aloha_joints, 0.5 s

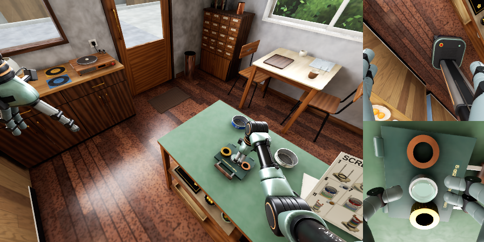R joints 25 11 70 10 -95 -143, 547 -322 59, 0 0 -100, -76 65 0, 52, tips 0 -35 132, 12 33 133, -12 34 133. L joints -5 143 117 -42 65 -73, 411 363 472, 0 0 -100, 0 -100 0, 126, tips 0 75 145, 12 -74 147, -12 -74 147. Torso joints 820. Base. Camera 134 0 782, 69 -1 -72, -2 -100 0
[-0.081, 2.496, 2.034, -0.724, 1.127, -1.269, 1.00, 0.000, 0.075, 0.145, 0.012, -0.074, 0.147, -0.012, -0.074, 0.147, 0.428, 0.189, 1.228, 0.175, -1.658, -2.496, 0.41, 0.000, -0.035, 0.132, 0.012, 0.033, 0.133, -0.012, 0.034, 0.133, 0.820, 0.000, 0.000, 0.000]

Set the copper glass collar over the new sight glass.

[-0.084, 2.497, 2.032, -0.723, 1.126, -1.271, 1.00, 0.000, 0.075, 0.145, 0.012, -0.074, 0.147, -0.012, -0.074, 0.147, 0.354, 0.267, 1.315, 0.255, -1.678, -2.500, 0.41, 0.000, -0.035, 0.132, 0.012, 0.034, 0.133, -0.012, 0.034, 0.133, 0.820, 0.000, 0.000, 0.000]
